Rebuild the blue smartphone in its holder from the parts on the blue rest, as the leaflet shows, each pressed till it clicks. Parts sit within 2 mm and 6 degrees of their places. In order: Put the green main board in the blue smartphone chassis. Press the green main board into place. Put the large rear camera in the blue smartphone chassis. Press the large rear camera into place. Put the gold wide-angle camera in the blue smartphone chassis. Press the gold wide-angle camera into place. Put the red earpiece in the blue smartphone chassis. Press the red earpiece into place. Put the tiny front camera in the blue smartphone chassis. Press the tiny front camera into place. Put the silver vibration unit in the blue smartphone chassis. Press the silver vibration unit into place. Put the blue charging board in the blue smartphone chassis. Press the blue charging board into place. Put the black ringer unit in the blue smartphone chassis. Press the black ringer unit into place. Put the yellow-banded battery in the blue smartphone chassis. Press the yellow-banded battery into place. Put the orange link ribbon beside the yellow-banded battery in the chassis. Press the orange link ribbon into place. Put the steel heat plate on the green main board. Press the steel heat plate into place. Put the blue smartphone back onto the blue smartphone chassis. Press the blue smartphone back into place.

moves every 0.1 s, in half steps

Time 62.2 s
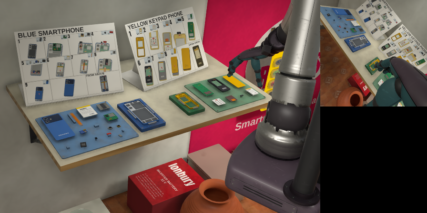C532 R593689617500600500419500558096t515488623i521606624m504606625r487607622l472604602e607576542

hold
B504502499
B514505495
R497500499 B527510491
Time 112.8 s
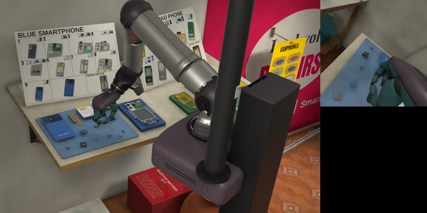C532 R470746620496600497415495447000t518536606i519554608m507544565r490541558l478541553e497625587

R557498615e533546554
R557500615502500499500
R556500614501500497500
R554500614
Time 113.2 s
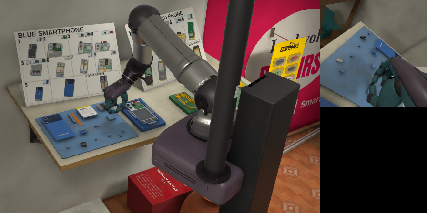C532 R479746639497600498415496447000t518536606i519554608m506545565r490542558l478541552e503633596

R554498614501500497500
R557498615e557572553
R550502605504500499500e553576549
R543510586
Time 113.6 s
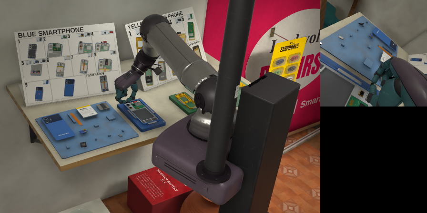C532 R489746658498600498415498447000t518536606i519554608m506545565r490542558l478541552e512644605

R529516560
R517520534
R508518514
hold
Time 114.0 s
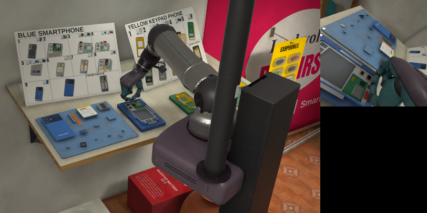C532 R493749666499600499415498447000t518536606i519554608m506545565r490542558l478541552e518653609

hold
hold
hold
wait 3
R500496496
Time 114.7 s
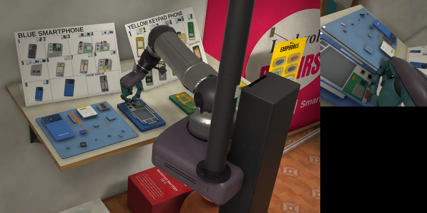C532 R492750667499600499415498447000t518536606i519554608m506545565r490542558l478541552e518653609

hold
hold
R499498498
hold
hold
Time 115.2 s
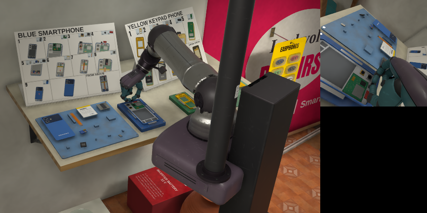C532 R492749666499600499415498447000t518536606i519554608m506545565r490542558l478541552e518653609

R502506499499502498500
R502512499
R502514499499502498500
R502512499
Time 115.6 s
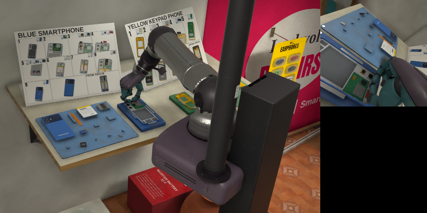C532 R492751667499600499415499448000t518536606i519554608m506545565r490542558l478541552e518655610

hold
hold
R501500497
hold
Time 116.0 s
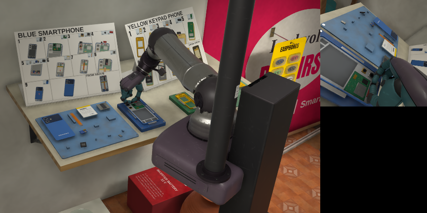C532 R492752667500600499414499448000t518536606i519554608m506545565r490542558l478541552e518655610

hold
Rt500502499i500498500
Rt501500500i500499500
Rt500498500i500502500
